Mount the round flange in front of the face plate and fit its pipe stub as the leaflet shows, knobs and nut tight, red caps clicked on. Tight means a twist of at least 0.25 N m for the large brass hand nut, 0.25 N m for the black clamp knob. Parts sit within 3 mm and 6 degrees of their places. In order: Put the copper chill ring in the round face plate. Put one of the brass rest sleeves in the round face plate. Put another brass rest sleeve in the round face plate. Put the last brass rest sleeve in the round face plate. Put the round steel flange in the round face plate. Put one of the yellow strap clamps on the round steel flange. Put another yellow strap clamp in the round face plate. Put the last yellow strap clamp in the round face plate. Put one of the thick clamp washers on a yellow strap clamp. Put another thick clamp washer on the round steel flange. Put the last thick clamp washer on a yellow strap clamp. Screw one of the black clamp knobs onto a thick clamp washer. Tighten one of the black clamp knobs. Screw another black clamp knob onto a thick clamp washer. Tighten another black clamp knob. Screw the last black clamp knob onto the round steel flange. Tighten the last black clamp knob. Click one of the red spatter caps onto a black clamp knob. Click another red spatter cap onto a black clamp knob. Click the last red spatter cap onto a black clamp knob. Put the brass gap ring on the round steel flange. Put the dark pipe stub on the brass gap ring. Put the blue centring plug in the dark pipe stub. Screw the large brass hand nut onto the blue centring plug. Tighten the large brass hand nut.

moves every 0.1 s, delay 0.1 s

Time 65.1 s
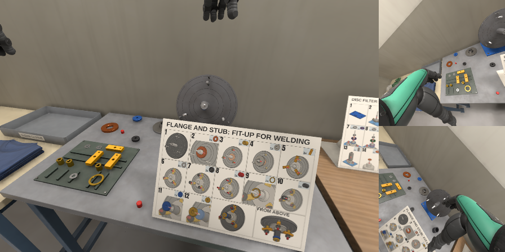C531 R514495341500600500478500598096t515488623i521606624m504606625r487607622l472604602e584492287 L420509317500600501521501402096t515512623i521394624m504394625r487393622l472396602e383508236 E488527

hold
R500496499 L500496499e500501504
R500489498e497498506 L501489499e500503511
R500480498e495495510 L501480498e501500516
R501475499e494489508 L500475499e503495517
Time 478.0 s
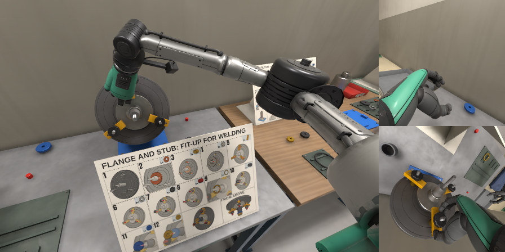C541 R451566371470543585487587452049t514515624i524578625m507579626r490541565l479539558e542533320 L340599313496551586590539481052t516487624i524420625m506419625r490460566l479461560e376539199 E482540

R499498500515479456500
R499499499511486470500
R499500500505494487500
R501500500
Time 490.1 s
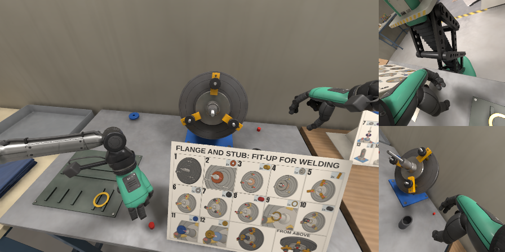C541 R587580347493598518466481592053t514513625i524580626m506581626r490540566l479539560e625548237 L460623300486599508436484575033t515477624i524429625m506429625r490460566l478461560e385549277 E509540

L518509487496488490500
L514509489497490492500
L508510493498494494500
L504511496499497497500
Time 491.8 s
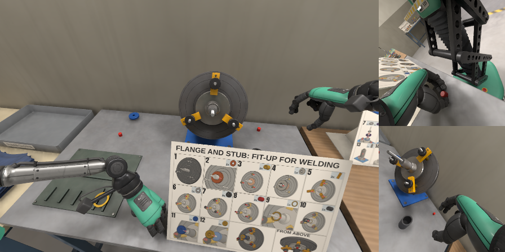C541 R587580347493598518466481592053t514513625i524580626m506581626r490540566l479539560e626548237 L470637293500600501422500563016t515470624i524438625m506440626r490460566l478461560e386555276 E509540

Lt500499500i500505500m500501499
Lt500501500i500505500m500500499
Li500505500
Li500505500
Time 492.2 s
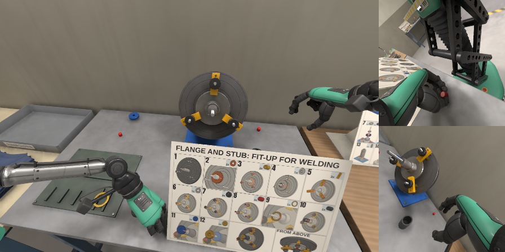C541 R587580347493598518466481592053t514513625i524580626m506581626r490540566l479539560e625548237 L470637293500600501422500563013t515470624i524444626m506442625r490460566l478461560e386555276 E509540

L500498500t500498500i500501500
L499491501501500499500t500492499i499502499m500503499r500500499l500500499
L498484506503500498500i499501499r500500497l501500497
L493479519508501495500t501494498i499502498
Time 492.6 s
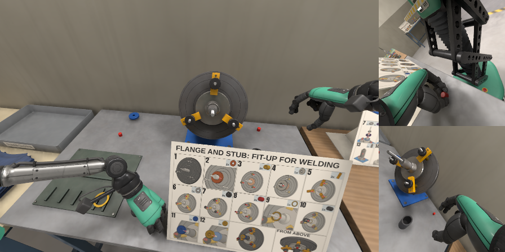C541 R587580347493598518466481592053t514513625i524580626m506581626r490540566l479539560e625548237 L470635293501600502422500563011t515469625i524445626m507442625r490460565l478461559e385553275 E509540

L488478533512502492500t501494498i499504498r500500497l501499497
L484477543515502490500t501493498m499504498r500500497
L482477547515503489500r500500497l500500498
L482477548515503489500r500500497l500500498
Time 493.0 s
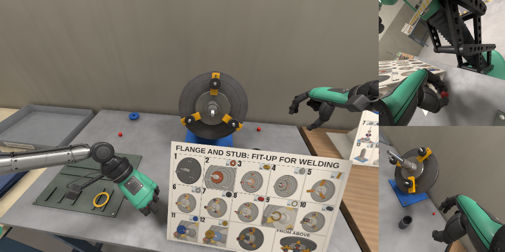C541 R587580347493598518466481592053t514513625i524580626m506581626r490540566l479539560e625548237 L466627306511598517423498564010t515469624i523445625m506442625r490460562l479460556e382549271 E509540

L485478548515502489500t500492498m500503499l500499498
L490477547516502490500r500499498l500499498e498491499
L495475546517501491500r500499498l500499498
L504474543519499494500t500493498
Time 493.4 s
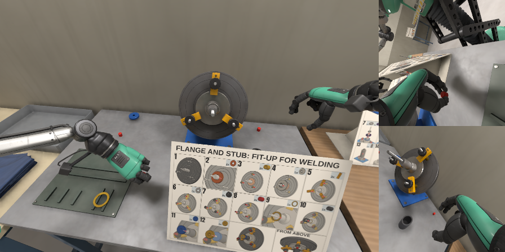C541 R587580347493598518466481592053t514513625i524580626m506581626r490540566l479539560e626548237 L461617327527589537425495566010t515468624i523445625m506443625r490460559l479460553e380545269 E509540

L514476538519498496500
L525476532519497498500t501492498i499505499r500499499l500499499
L534477526519495500500t501491497i499505498m500504498
L542479518519494503500t501490497i499506498m500505498
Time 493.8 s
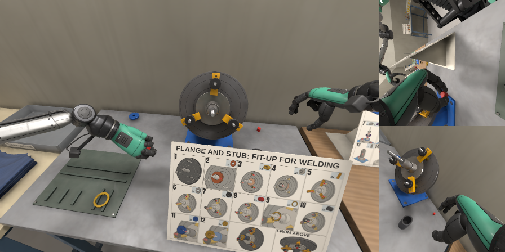C541 R587580347494598518466481592053t514513625i524580626m506581626r490540566l479539560e626548237 L466606344531574559423483562010t515468624i523445625m506443625r490459557l478459552e381545271 E509540

L548480513519493504500r499499499
L551481510518492504500
L550482509517492504500t500490497
L542485508515493503500
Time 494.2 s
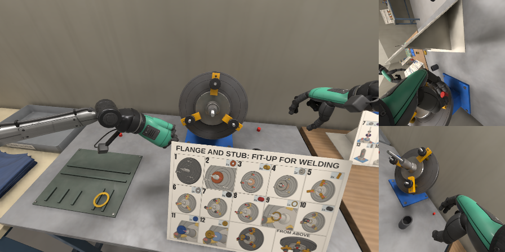C541 R587580347494598518466481592053t514513625i524580626m506581626r490540566l479539560e625548237 L487596352520555581419462545009t515468624i524445625m506443625r490458556l478458551e390549284 E509540

L533488508512495502500
L521494506507497501500
L511499506504498501500t500492498i499504498m500504498r500499500
L504501504t500493498
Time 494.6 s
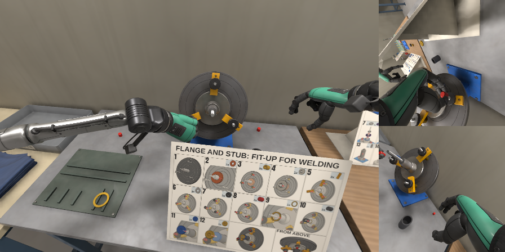C541 R587580347494598518466481592053t514513625i524580626m506581626r490540566l479539560e625548237 L498591356513543589418454534009t515468624i524445625m506443625r490458556l478458551e397552291 E509540

L501501502t500494499i499504499
Lm500503499
L500500500t500493498
hold
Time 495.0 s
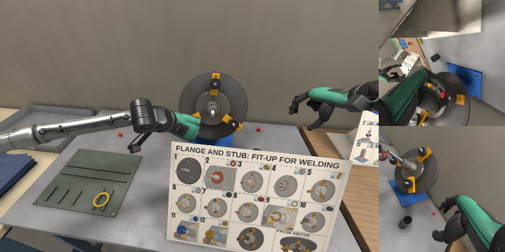C541 R587580347493598518466481592053t514513625i524580626m506581626r490540566l479539560e625548237 L499592357512542590418454533010t515469624i524445625m506443625r490457556l478458551e398553291 E509540

hold
L501500502
L501501504
L501502506
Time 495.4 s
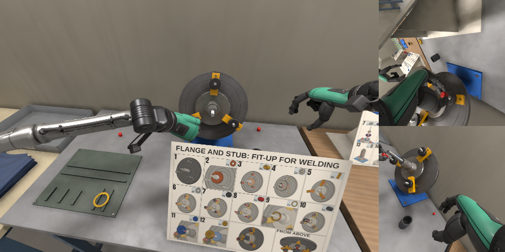C541 R587580347493598518466481592053t514513625i524580626m506581626r490540566l479539560e625548237 L499592357512542590418454533010t515468624i524445626m506443625r490457556l478458551e398553291 E509540

L500502506
L500502505
L501501503
L501501502
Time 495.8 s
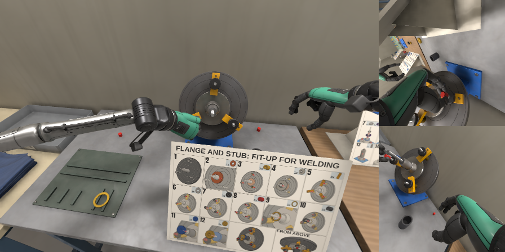C541 R587580347493598518466481592053t514513625i524580626m506581626r490540566l479539560e625548237 L499593360512542590418454533010t515468624i524445626m506443625r490457556l478458551e399553292 E509540

L500501502
hold
hold
hold
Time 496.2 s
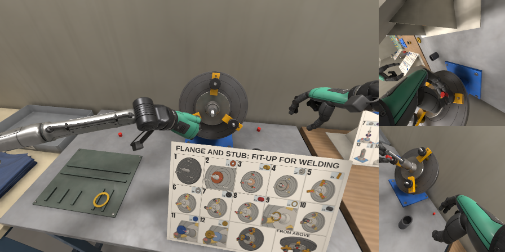C541 R587580347493598518466481592053t514513625i524580626m506581626r490540566l479539560e625548237 L499593361512542590418454533010t515468624i524445626m506443625r490457556l478458551e399553292 E509540

L501501503t501489497i499506497m499506497
L501502506t501485496i498507497m499507497
L501503507
L501503507t501483495i498507497m500507497
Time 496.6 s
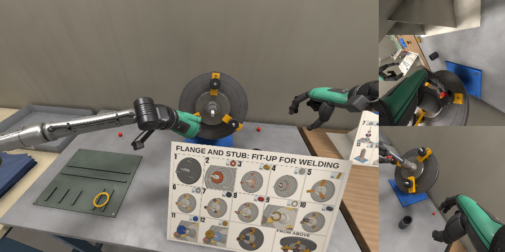C541 R587580347494598518466481592053t514513625i524580626m506581626r490540566l479539560e626548237 L500594362512543590418454533008t515468624i523446625m506444624r490457556l478458551e400554293 E509540

L501503507t502481494i499509497m500508497
L501503507t502479492i498510496m500509496
Lt502478492
L500502504e501496502
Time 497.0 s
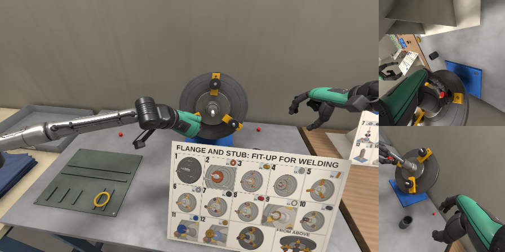C541 R587579347494598518466481592053t514513625i524580626m506581626r490540566l479539560e626548238 L500594363512542590418454533007t515468624i524447625m506444624r490457556l478458551e401554294 E509540

L500500500
L499499497
L500498496
L500498496t501482494i499508497m499508496
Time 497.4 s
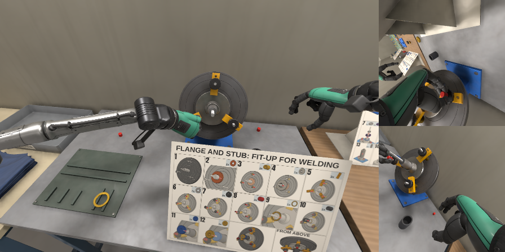C541 R587580347493598518466481592053t514513625i524580626m506581626r490540566l479539560e625548237 L500594362512542590418454533008t515468624i523447625m506444625r490457556l478458551e400552293 E509540

Lt500485495i499506498m500507497r500500499
Lt501483494i498507497m500508496
Lt501480493i497509496m500509495
Lt501478492i498510496m499510495
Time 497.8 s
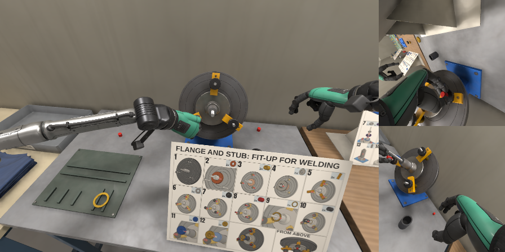C541 R587580347493598518466481592053t514513625i524580626m506581626r490540566l479539560e625548237 L500594362512542590418454533007t515467624i524447625m506443625r490457556l478458551e400552293 E509540

Lt501483495i498508497m499508497
Lt500494499i499502499m500503499
Lt500501500i500499500m501500500
Lt500501500i500499500m501499500
Lt500502500i500498500m500498500
Li500497500m500497500
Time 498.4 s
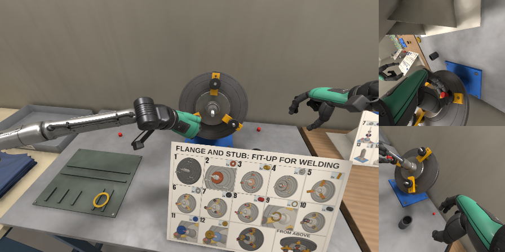C541 R587580347493598518466481592053t514513625i524580626m506581626r490540566l479539560e625548237 L500593361512542590418454533012t515470625i524445625m507442626r490457556l478458551e400552293 E509540

Lt500505500i500493500m500493500r500501501l500501501
Lt500509500i500486500m500489500r500501502
Lt500507500r500502506l501502505
Lt500502500r500501504l501501503
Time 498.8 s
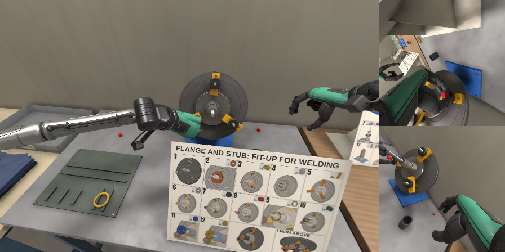C541 R587580347493598518466481592053t514513625i524580626m506581626r490540566l479539560e625548237 L500593361512542590418454533029t515477625i524434625m507433625r490458557l478459552e400552293 E509540

Lm500498500r500502504l501501505
Lr500502503l500501504
L499499498499499500500r500501503l500500504
L498496491498497499500r500500502
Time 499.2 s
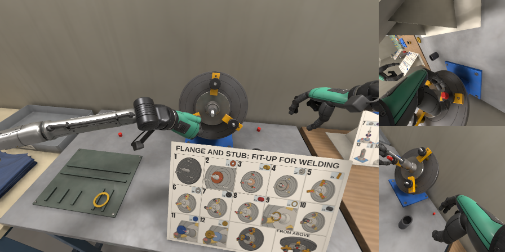C541 R587580347493598518466481592053t514513625i524580626m506581626r490540566l479539560e625548237 L500593361512543590418454533033t515477625i524429625m507429625r490461563l478461558e400552293 E509540

L495493484497495497500
L489495483495490495500r500499501
L484500487492487493500r500499501
L479506492491485492500r500499501
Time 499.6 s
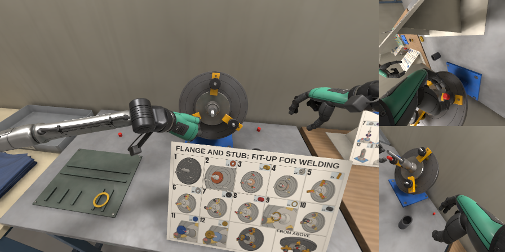C541 R587580347493598518466481592053t514513625i524580626m506581626r490540566l479539560e625548237 L497592356507546588414458528033t515477625i524429625m507429625r490460565l478461559e397552290 E509540

L474509496491485492500r500500501
L471512499491485492500
L469514500491485492500
L467516501491485492500
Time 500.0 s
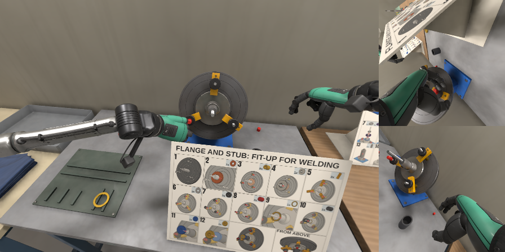C541 R587580347493598518466481592053t514513625i524580626m506581626r490540566l479539560e625548237 L485597353493559580404474511033t515477625i524429625m507429625r490460566l478460560e389552282 E509540

L466516502491485492500
L466516505491485492500
L466516507491485492500
L466515509491485492500
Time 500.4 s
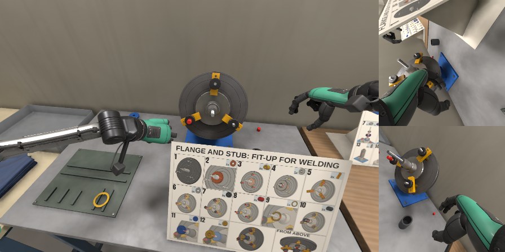C541 R587580347493598518466481592053t514513625i524580626m506581626r490540566l479539560e626548237 L470604354485570570401486493033t515477625i524429625m507429625r490460566l478460560e384550275 E509540

L466515511491485492500
L467513513491485492500
L467512515491485492500
L468511518491485492500
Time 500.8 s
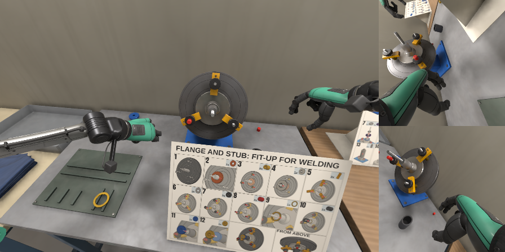C541 R587580347493598518466481592053t514513625i524580626m506581626r490540566l479539560e626548237 L456610359481581556404496473033t515477625i524429625m507429625r490460566l478460560e382549271 E509540

L468511520491485492500
L468510522491485492500
L469509523491485492500
L469508525491485492500
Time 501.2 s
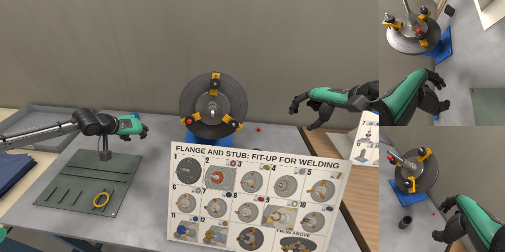C541 R587580347493598518466481592053t514513625i524580626m506581626r490540566l479539560e625548237 L442615367480590540412502452033t515477625i524429625m507429625r490460566l478460560e383549273 E509540

L470507527491485492500
L470507528492485492500e509504514
L470508528492485492500
L470509528491485493500
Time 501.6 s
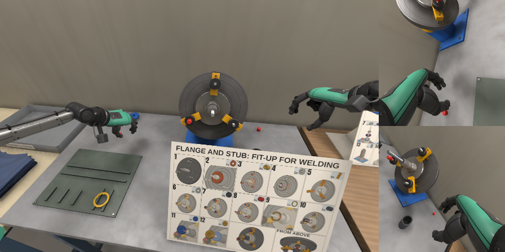C541 R587580347494598518466481592053t514513625i524580626m506581626r490540566l479539560e626548237 L430619377485596523425504434033t515477625i524429625m507429625r490460566l478460560e386552278 E509540

L471509527491485493500
L473511525492485493500
L475513523493486493500
L481514518494488494500
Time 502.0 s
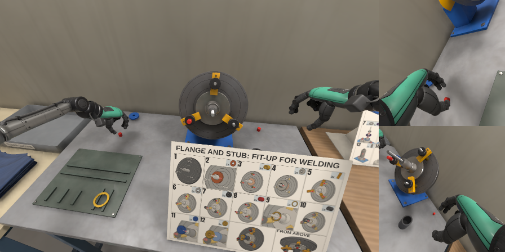C541 R587580347494598518466481592053t514513625i524580626m506581626r490540566l479539560e626548237 L418623387493599508441502419033t515477625i524429625m507429625r490460566l478460560e395556286 E509540

L486513512495491495500
L492511506497494497500
L497509503499497499500
L499506501
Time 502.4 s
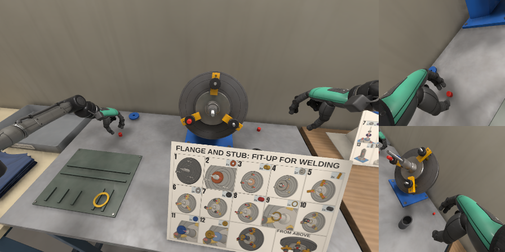C541 R587580347494598518466481592053t514513625i524580626m506581626r490540566l479539560e625548237 L413629392500600501451500413033t515477625i524429625m507429625r490460566l478460560e401559291 E509540

L500503501500499500500
hold
hold
hold
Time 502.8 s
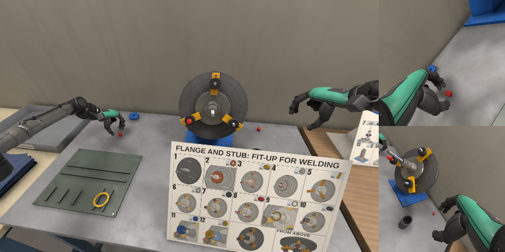C541 R587580347493598518466481592053t514513625i524580626m506581626r490540566l479539560e625548237 L413630392500600501452500412033t515477625i524429625m507429625r490460566l478460560e401560291 E509540

L503504501t500494500i500505500m500505500
L505510503
L505515503t500494500i500505500m500505500
L501516502t500495500i500505500m500506500
L500512500t500495500i500505500m500505500
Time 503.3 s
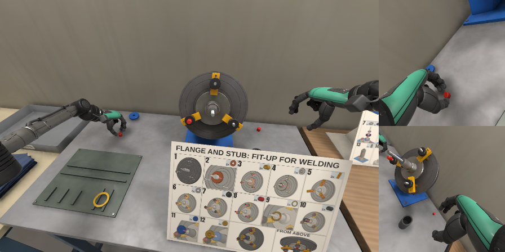C541 R587580347493598518466481592053t514513625i524580626m506581626r490540566l479539560e625548237 L415635393500600500452500412021t515471625i524435625m507435626r490460566l478460560e406562293 E509540

L500506499t500495500i500505500m500506500
Lt500495500i500505500m500506500
L500500500t500499500i500505500m500501500
Li500505500
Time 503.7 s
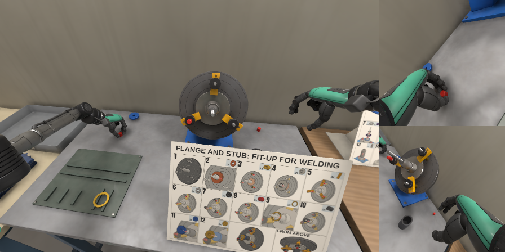C541 R587580347493598518466481592053t514513625i524580626m506581626r490540566l479539560e625548237 L415637393500600501452500412011t515467625i524441626m507440626r490460566l478460560e406563294 E509540

Lt500495498i500501499m499504498
Lt500490497i499502499m499506498r500500499l501500499
Lt501488497i499502499m500506498r500500497l501500497
L500498500500501500500i499504499
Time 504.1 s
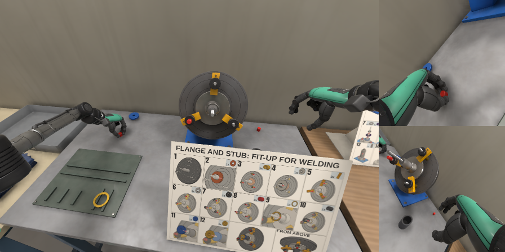C541 R587580347493598518466481592053t514513625i524580626m506581626r490540566l479539560e625548237 L415637393500600501452500412010t515466625i524442625m506441626r490460565l479460559e406563294 E509540

L500491499500502501500m500506498r500500497l501500497
L502481499501503502500t500490497r500500497
L506471495502508505500r500500497l500500498
L513464491504513507500e476480488
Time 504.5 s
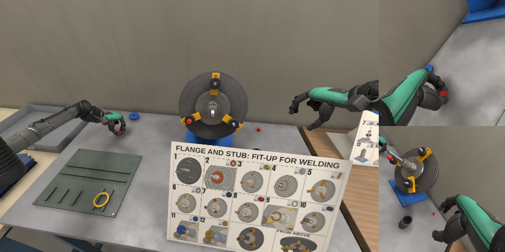C541 R587580347493598518466481592053t514513625i524580626m506581626r490540566l479539560e625548237 L415632393497600502449500414009t516465625i524443625m507440626r490460561l479460555e402560291 E509540

L520460486504516509500m499508497r500500497l500500498
L525457482504517509500t500489496i499504498l500499498
L528456479503517509500t500488496i499505498m500509496r500499498l500499498
L530454479503517509500l500499498
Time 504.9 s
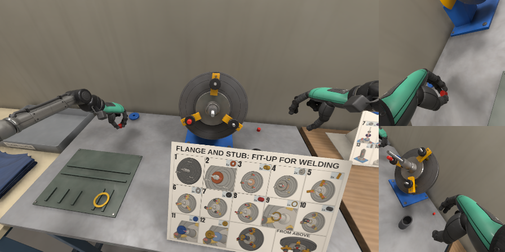C541 R587580347493598518466481592053t514513625i524580626m506581626r490540566l479539560e626548237 L424615387485598510431497428008t516465624i524443625m506441626r490460558l479460553e392551286 E509540

L531455478503517509500t499488496r500499499
L532455478503517508500r500499499l500499499
L533456478503517508500
L535458479503517509500
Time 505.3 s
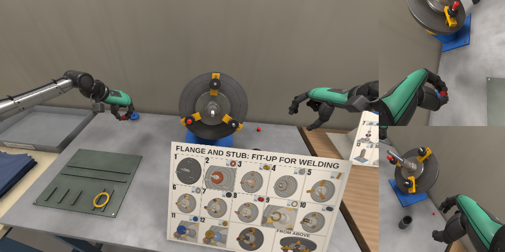C541 R587580347493598518466481592053t514513625i524580626m506581626r490540566l479539560e625548237 L436597378476595520416490446008t516465624i524444625m507441626r490459557l478459551e389546283 E509540

L537461480503517509500i499503499m499508496r499499499
L539464482504517509500e507488511
L540467484504517509500e510489514
L540470486504517509500
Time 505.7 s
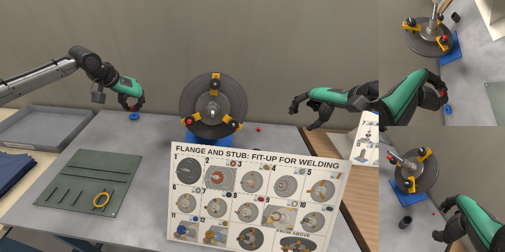C541 R587580347494598518466481592053t514513625i524580626m506581626r490540566l479539560e625548237 L451581371470590532408481467008t515465624i524444625m506441626r490458556l478458551e391541287 E509540

L541475488504517509500
L542478490504517509500
L543481491505517509500
L543484493505517509500
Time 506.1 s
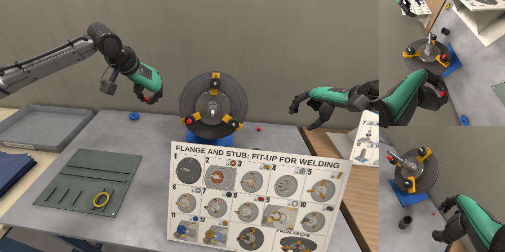C541 R587579347494598518466481592053t514513625i524580626m506581626r490540566l479539560e626548237 L469570366468583545405470489008t515465624i524444625m506441626r490458556l478458551e399539295 E509540

L544487494505517509500
L545490496505517509500
L546493497506517509500e534491520
L546494498506517509500
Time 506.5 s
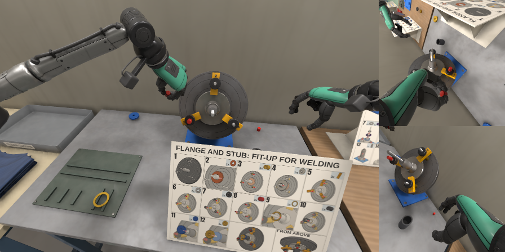C541 R587579347494598518466481592053t514513625i524580626m506581626r490540566l479539560e625548237 L485565365470576557409459507008t516465624i524444625m506441626r490458556l478458551e409538302 E509540

L544497497506517509500
L543500497506517509500
L541501496506517508500
L540503495506517508500
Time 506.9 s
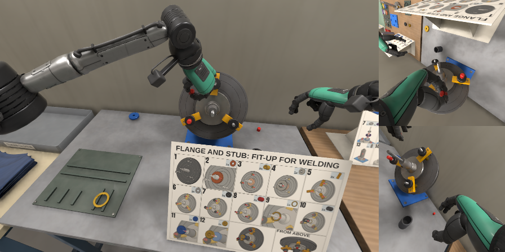C541 R587580347494598518466481592053t514513625i524580626m506581626r490540566l479539560e625548237 L507563364477566572421444526008t516465624i524444625m506441626r490458556l478458551e427534310 E509540

L537507493506517508500
L535511491506517508500
L531515490507517508500e520499503
L528520488507517508500
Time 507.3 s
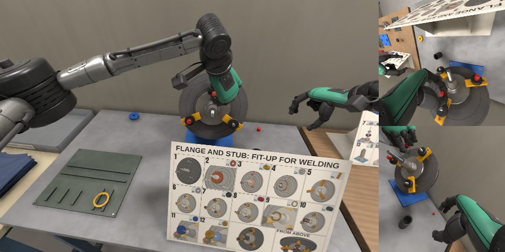C541 R587580347494598518466481592053t514513625i524580626m506581626r490540566l479539560e625548237 L522567362488557581437432538008t516465624i524444625m506441626r490458556l478458551e437534312 E509540

L523526485507517508500
L519532482507517508500
L516536481507517508500t498489497m500509496r500499499
L514536482507516507500
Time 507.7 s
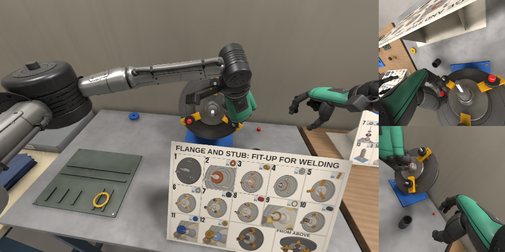C541 R587580347493598518466481592053t514513625i524580626m506581626r490540566l479539560e625548237 L532578355502547588456421543008t515465624i524444625m506441626r490458556l478458551e442538312 E509540

L511530485505514506500
L507522490504511505500
L504513497502507503500
L502508502501503501500
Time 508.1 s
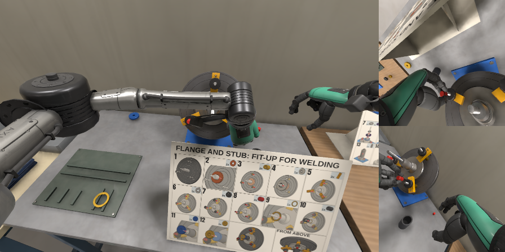C541 R587580347493598518466481592053t514513625i524580626m506581626r490540566l479539560e625548237 L537589350515541590471415544008t514465625i524444625m507441626r490457556l478458551e444541312 E509540

L501503504500501500500t500488496m499508496
L501501502500501500500
hold
hold
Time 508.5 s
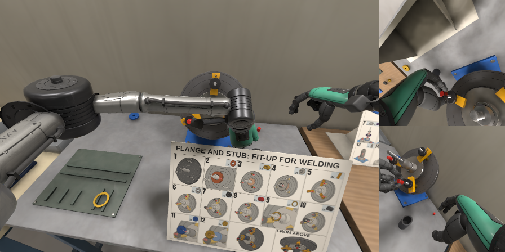C541 R587580347493598518466481592053t514513625i524580626m506581626r490540566l479539560e625548237 L538591351517541590473414544008t515465624i524444625m506440626r490457556l478458551e444542312 E509540

Lm500510496
hold
hold
L499500503m500509496
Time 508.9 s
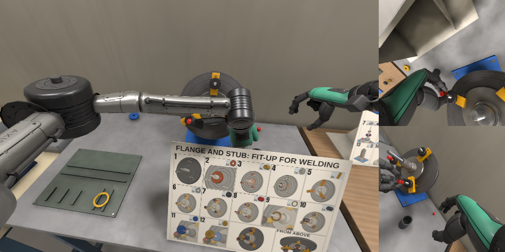C541 R587580347493598518466481592053t514513625i524580626m506581626r490540566l479539560e625548237 L538591351517541590472415544008t515465624i524444625m506440626r490457556l478458551e444542312 E509540

L498500505500499501500
L499501506
L500502506
L501503505
